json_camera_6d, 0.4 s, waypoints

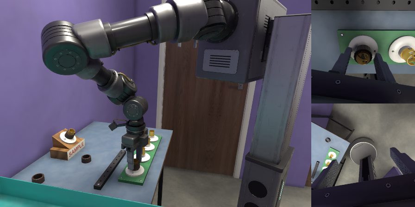R 189 -345 1182, -4 96 26, 84 -11 53, 110. L -76 216 730, -4 97 26, 41 -22 89, 49. Camera 453, 4 -96 -26
{"right": {"position": [0.189, -0.345, 1.182], "rotation": [-0.534, -0.244, 0.809, 0.844, -0.105, 0.526], "gripper": 0.110}, "left": {"position": [-0.076, 0.216, 0.730], "rotation": [-0.911, -0.145, 0.385, 0.409, -0.218, 0.886], "gripper": 0.049}}

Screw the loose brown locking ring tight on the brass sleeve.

{"right": {"position": [0.190, -0.346, 1.182], "rotation": [-0.546, -0.239, 0.803, 0.836, -0.105, 0.538], "gripper": 0.110}, "left": {"position": [-0.076, 0.216, 0.729], "rotation": [-0.911, -0.145, 0.387, 0.410, -0.217, 0.886], "gripper": 0.009}}
